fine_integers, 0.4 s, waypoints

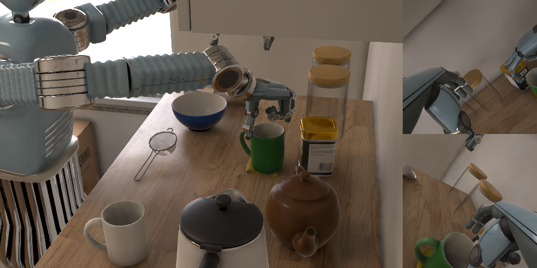R 648 -26 120, 0 0 -100, 54 84 0, 102, tips 16 29 127, 26 147 127, 7 148 127, -10 63 68, -21 61 60. L 550 155 244, 0 1 -100, -100 0 0, 108, tips 16 -23 126, 25 -155 127, 6 -155 127, -11 -156 122, -28 -156 103. Camera 787 -1080 681, -24 84 -48, 97 25 -3
64779,-2604,12005,-8918,-30117,16,10186,1648,2930,12667,2607,14750,12715,697,14783,12689,-971,6318,6802,-2131,6066,5988,55028,15550,24417,-22162,22137,42,10800,1616,-2288,12635,2485,-15522,12732,648,-15515,12728,-1134,-15586,12244,-2793,-15573,10310

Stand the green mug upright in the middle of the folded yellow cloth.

62623,-5814,16412,-8913,-30104,37,10051,1652,3067,12602,2605,14824,12691,689,14850,12672,-967,6312,7098,-2023,6057,6223,55035,15615,24400,-22158,22133,37,10800,1616,-2288,12635,2485,-15522,12732,649,-15515,12728,-1134,-15586,12244,-2793,-15573,10310
